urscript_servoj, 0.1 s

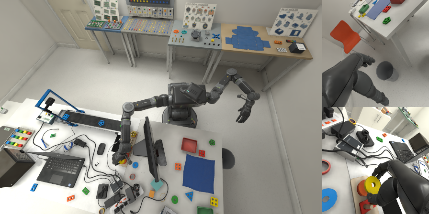R joints -29 113 45 77 71 -73 69, 587 -606 81, 0 0 -100, 50 -86 0, 45, tips 14 15 124, 24 75 126, 6 75 125, -10 43 56, -22 42 51. L joints 105 139 -75 127 123 -68 -39, 247 471 73, 1 0 -100, -91 42 0, 96, tips 15 12 123, 21 -106 124, 4 -106 125, -13 -107 122, -28 -104 102. Torso joints 87. Base. Camera 686 -247 1163, -47 -1 -88, 5 100 -3
servoj([-0.5075, 1.9670, 0.7876, 1.3406, 1.2439, -1.2658, 1.2041]) # right
rq_move(135) # right
set_thumb([0.014, 0.015, 0.124]) # right
set_index([0.024, 0.075, 0.126]) # right
set_middle([0.006, 0.075, 0.125]) # right
set_ring([-0.010, 0.043, 0.056]) # right
set_little([-0.022, 0.042, 0.051]) # right
servoj([1.8335, 2.4341, -1.3019, 2.2142, 2.1447, -1.1898, -0.6868]) # left
rq_move(0) # left
set_thumb([0.015, 0.012, 0.123]) # left
set_index([0.021, -0.106, 0.124]) # left
set_middle([0.004, -0.106, 0.125]) # left
set_ring([-0.013, -0.107, 0.122]) # left
set_little([-0.028, -0.104, 0.102]) # left
set_torso([0.087])
set_base([0.000, 0.000, 0.0000])

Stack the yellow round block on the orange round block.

servoj([-0.5152, 1.9662, 0.7842, 1.3442, 1.2396, -1.2570, 1.2133]) # right
rq_move(175) # right
set_thumb([0.014, 0.031, 0.122]) # right
set_index([0.023, 0.066, 0.124]) # right
set_middle([0.006, 0.067, 0.124]) # right
set_little([-0.022, 0.042, 0.050]) # right
set_base([0.000, 0.000, 0.0001])
